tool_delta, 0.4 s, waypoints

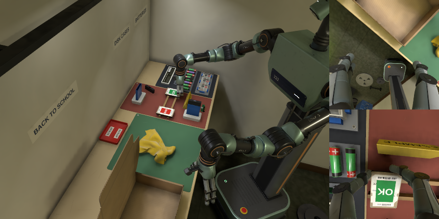R 166 1064 1329, 11 99 -4, -13 -3 -99, 50, tips 0 -35 145, 12 19 143, -12 45 146. L 186 861 536, 0 100 0, -35 0 94, 126, tips 0 75 145, 12 -74 147, -12 -74 147. Base. Camera 1090, 4 67 74, 100 -6 0

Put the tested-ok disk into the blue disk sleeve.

R502500483500500500490t500504500i500509503m500483499 L500500500 B500500500
